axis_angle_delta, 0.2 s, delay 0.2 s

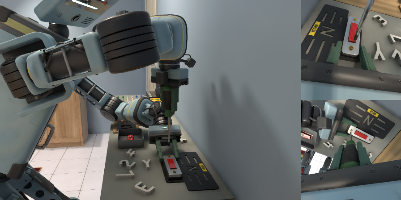R 459 -215 192, 1 1 -100, 53 -85 -1, 29. L 458 -214 20, -10 -86 -50, -99 12 -1, 42. Base. Camera 235 -927 381, 22 95 -22, 97 -23 -1

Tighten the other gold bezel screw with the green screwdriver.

right position: -0.1 -0.3 -1.3; gripper: 0.0
left gripper: 3.0
base: 0.0 0.0 0.0
